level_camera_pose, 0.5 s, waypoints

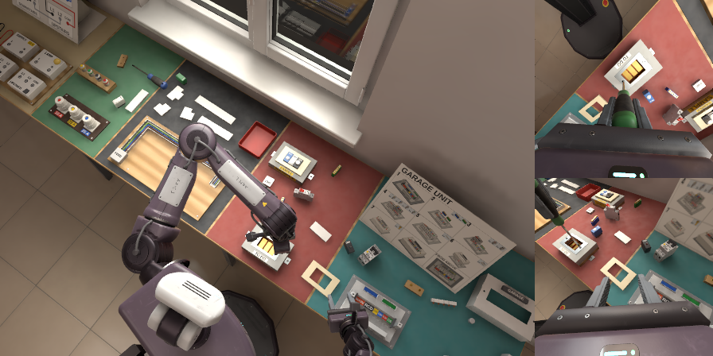R 234 1341 146, -8 70 71, 99 0 11, 50. L 46 1314 318, 1 100 1, -12 -1 99, 29. Base. Camera 1508, 0 92 38, 100 -1 0
R558835286492570571599500511050 L511829330501600501488499599029 B500500500

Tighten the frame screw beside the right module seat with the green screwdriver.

L512830330501600501497499600000
